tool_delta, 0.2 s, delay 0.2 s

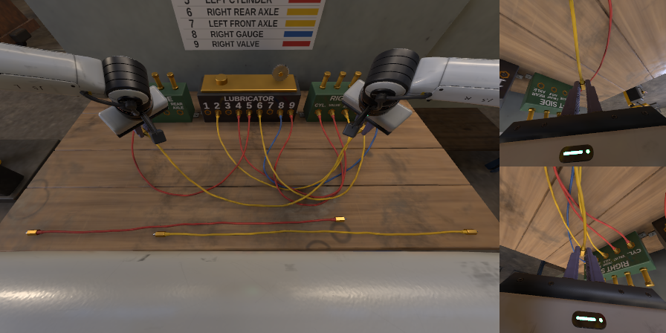R 334 381 380, 40 83 37, -61 -6 79, 14. L -315 385 373, -43 82 37, -66 0 -76, 14. Base. Head 0 57. Camera 520, 0 84 54, 100 0 0

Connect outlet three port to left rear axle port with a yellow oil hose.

R566579474480505482486 L496479510513500517486 B500500500 E500500
